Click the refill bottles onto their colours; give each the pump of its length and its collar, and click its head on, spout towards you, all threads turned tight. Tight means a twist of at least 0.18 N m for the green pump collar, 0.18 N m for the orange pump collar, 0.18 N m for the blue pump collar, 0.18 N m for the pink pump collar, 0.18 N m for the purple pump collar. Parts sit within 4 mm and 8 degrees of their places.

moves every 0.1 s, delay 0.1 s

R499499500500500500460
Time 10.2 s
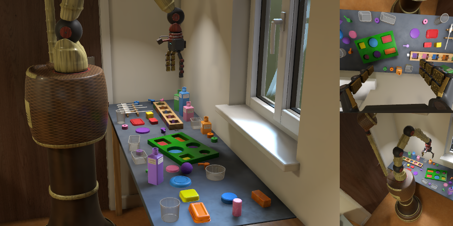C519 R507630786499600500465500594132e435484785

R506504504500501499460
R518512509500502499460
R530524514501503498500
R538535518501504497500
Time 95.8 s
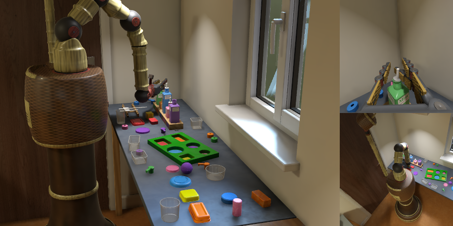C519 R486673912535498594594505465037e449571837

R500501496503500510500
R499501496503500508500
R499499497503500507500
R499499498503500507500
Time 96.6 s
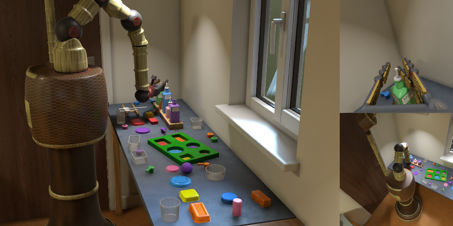C519 R486673911535499594591523466039e450570837

R499494499497500493500
R499491499496500491500
R499490498496500490500
R499489498496500489500
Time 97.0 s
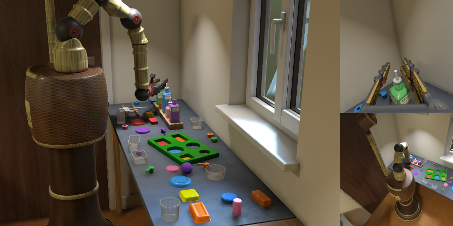C519 R486671911535500594593512465041e449568837

R499490499496500490500
hold
R500496499
hold
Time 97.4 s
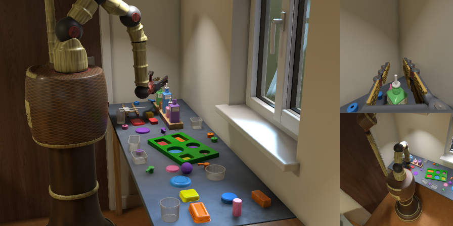C519 R486668911535500594594501465042e449565836

hold
R495482498499498500481
R489468496497494502500
R474475492490482505500
R457495487482469509500
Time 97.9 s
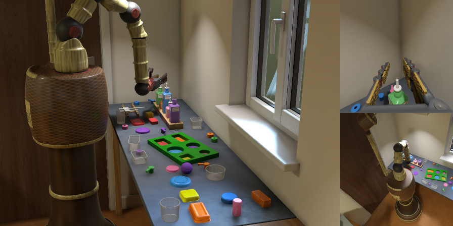C519 R484662911532502595595501468042e448557834

R450508483475461505500
R450516482471458498500
R452519482469458489500
R454518482469459483500
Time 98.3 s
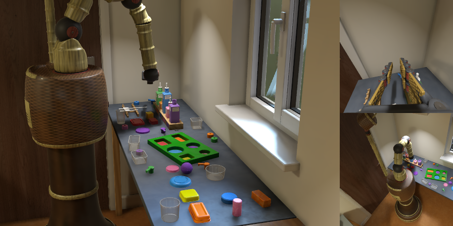C519 R465664904483535592598504517023e452539826

R457516482471460477500
R460515482474460474500
R463514483477460472500
R465514484480460470500
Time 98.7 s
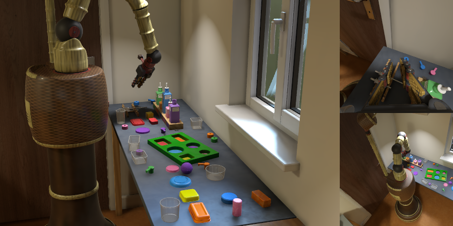C519 R447672897458575551572494569023e443524835

R466515485484459470500
R467517486488458471500
R473518489492463476500
R481517493496471483500
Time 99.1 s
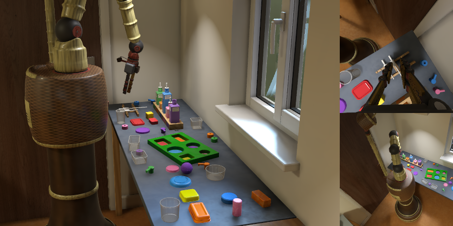C519 R433679890479597510518493598023e424516849

R486516494498477489500
R489516494498479490500
R489519494498482492500
R490525497499489496500
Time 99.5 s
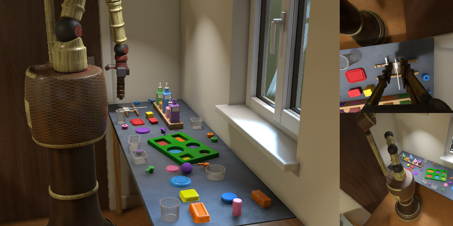C519 R426687887497600501479498598023e415518858

R493526497
R497515498
hold
hold
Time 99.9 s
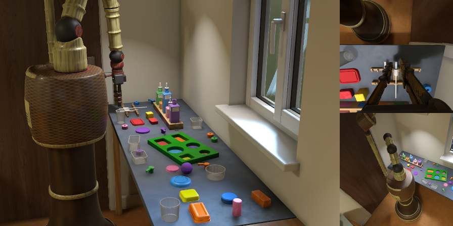C519 R424697887500600500470500595023e414526864

hold
R500506498500501500500
R501513498499501500500
R500517498499501500500
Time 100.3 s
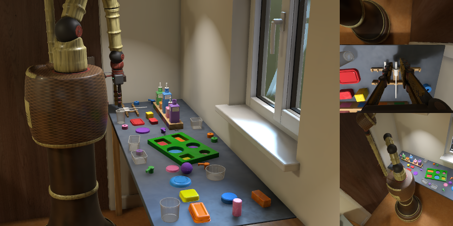C519 R424698887500600500470500595023e414526865

R500514499500501500477
R499508498
hold
R500498499
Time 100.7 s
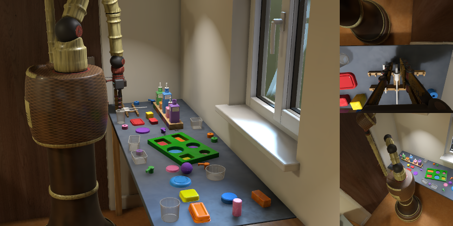C519 R424704886500600499472501596023e416532867

hold
hold
hold
hold
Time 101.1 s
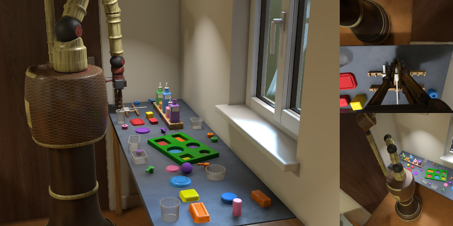C519 R424704886500600500471500596007e416532867

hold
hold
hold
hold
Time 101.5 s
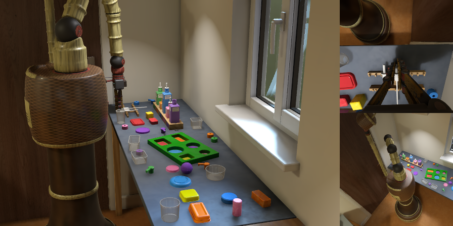C519 R424704886500600499471500596006e416532867

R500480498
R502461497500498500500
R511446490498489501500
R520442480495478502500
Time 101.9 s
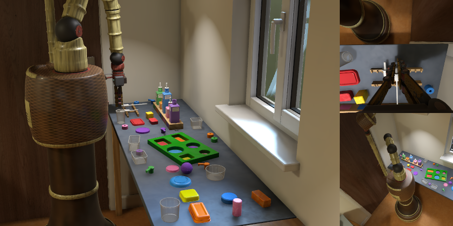C519 R425697886500600500470500596006e415525864

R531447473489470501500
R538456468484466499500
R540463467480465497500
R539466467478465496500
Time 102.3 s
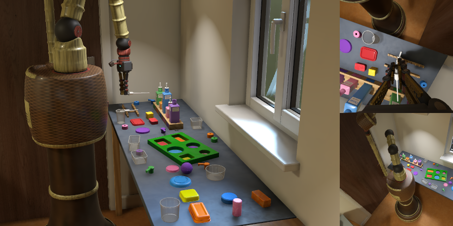C519 R436675876501599488436510576008e418509852

R538468468476466495500
R537468468474467494500
R536469469473468493500
R535470470472469493500
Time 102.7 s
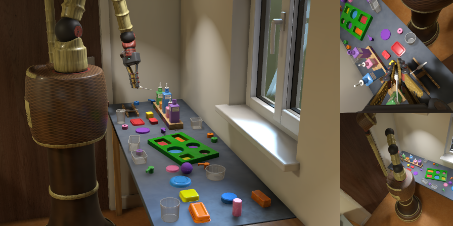C519 R453662864519590461410532529006e417505851

R535470471471471493500
R534470472469472492500
R534470472468474493500
R534470472467475493500
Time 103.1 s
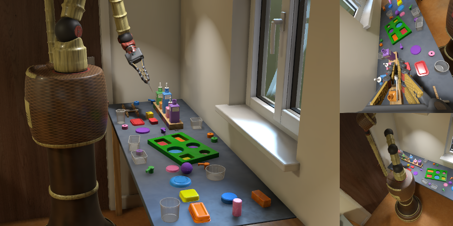C519 R468650852548567443412541475006e416508854

R534469471466477493500
R534469471465478492500
R536467471464480492500
R536469470465482493500
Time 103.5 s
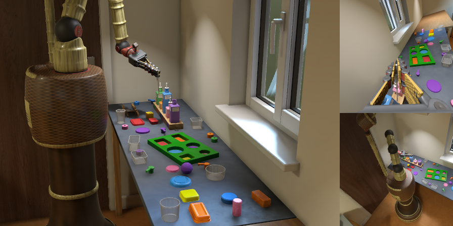C519 R483638841573532440432525431006e419515857

R531477473472487494500
R523487479480492495500
R512495488489496497500
hold
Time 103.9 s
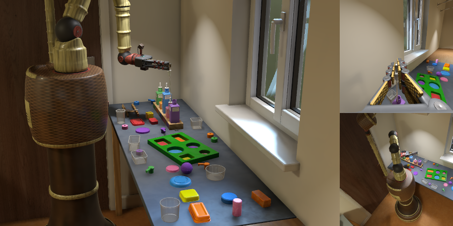C519 R497629831586503448448499414006e430523856

R498498499
hold
hold
hold
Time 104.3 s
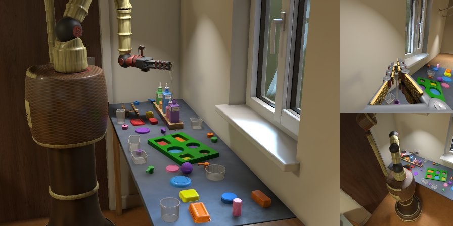C519 R498628831586500450450496414006e431524856

R501499497
hold
R500499498
hold
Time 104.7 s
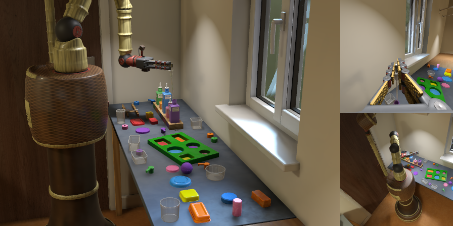C519 R498628830586500450450496414006e432525856

hold
hold
R508500493501500501500
R516501488502500502500
R513503490
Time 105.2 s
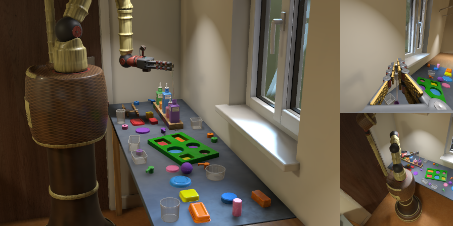C519 R501629829586501449449496414006e433525855

R504508495e508508503
R498519499e508520510
R498529500e511530514
R498536499
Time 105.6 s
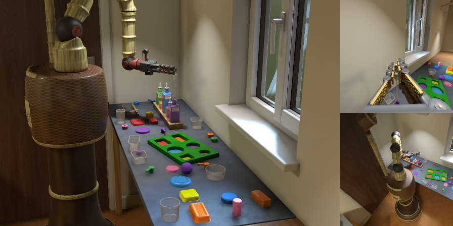C519 R503635827586502449449497414006e437528855

R499537499
R498545497
R503500499500500501500
hold
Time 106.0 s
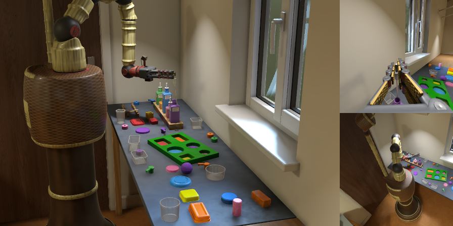C519 R502640828586495449449497414006e440539859

R503500499501500501500
hold
hold
hold
